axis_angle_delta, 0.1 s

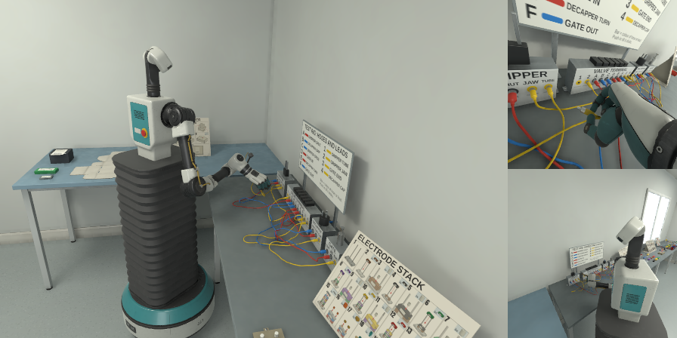R 350 -445 79, 34 -16 -93, 5 -98 19, 0, tips 19 35 106, 19 54 109, 7 45 62, -10 43 56, -22 42 50. Base. Camera -987 -1387 846, 74 56 -37, 62 -78 4

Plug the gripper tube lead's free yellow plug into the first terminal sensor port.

position: 0.3 -3.2 -1.2; rotation: -0.23 -0.15 -0.96 21.6; gripper: 0.0; thumb: 0.2 1.9 -1.3; index: 0.5 -2.1 -1.7; middle: 0.0 0.0 0.0; ring: 0.0 0.0 -0.1; little: 0.0 0.0 0.0
base: 0.0 0.0 0.0
